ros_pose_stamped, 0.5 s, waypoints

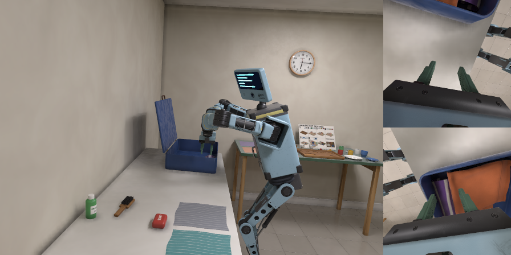R 437 -94 193, 0 1 -100, 100 1 0, 55. L 436 83 193, -1 -1 -100, -100 -2 1, 55. Base. Camera 350 1948 662, 11 -98 -16, -99 -12 6
right_pose: {position: {x: 0.4374, y: -0.0942, z: 0.1933}, orientation: {x: -0.702, y: -0.712, z: -0.004, w: 0.001}}
right_gripper: {position: 0.0546}
left_pose: {position: {x: 0.4355, y: 0.0828, z: 0.1927}, orientation: {x: 0.715, y: -0.699, z: -0.001, w: 0.004}}
left_gripper: {position: 0.0553}
base: {forward: 0.0000, left: 0.0000, turn_left: 0.000}

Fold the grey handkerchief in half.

right_pose: {position: {x: 0.4380, y: -0.0938, z: 0.1930}, orientation: {x: -0.702, y: -0.712, z: -0.004, w: 0.001}}
left_pose: {position: {x: 0.4362, y: 0.0832, z: 0.1923}, orientation: {x: 0.715, y: -0.699, z: -0.001, w: 0.005}}
base: {forward: -0.0032, left: 0.0838, turn_left: 0.001}
